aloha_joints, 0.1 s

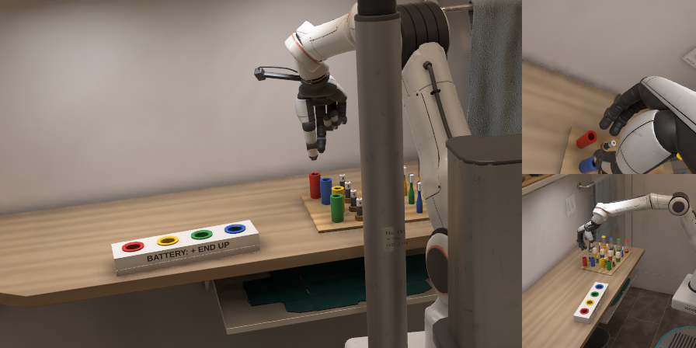R joints -17 23 81 -39 54 28, 750 161 141, -1 0 -100, 97 -23 -1, 34, tips 21 39 176, 33 94 178, 9 95 177, -14 57 94, -31 56 85. Torso joints 407. Camera -913 320 639, 95 -2 -31, -4 -100 -8
[-0.296, 0.404, 1.412, -0.676, 0.941, 0.489, 0.25, 0.021, 0.039, 0.176, 0.033, 0.094, 0.178, 0.009, 0.095, 0.177, -0.014, 0.057, 0.094, -0.031, 0.056, 0.085, 0.407]

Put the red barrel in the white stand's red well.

[-0.291, 0.454, 1.391, -0.690, 0.905, 0.539, 0.25, 0.021, 0.039, 0.176, 0.033, 0.095, 0.178, 0.009, 0.095, 0.177, -0.014, 0.057, 0.094, -0.030, 0.056, 0.085, 0.407]
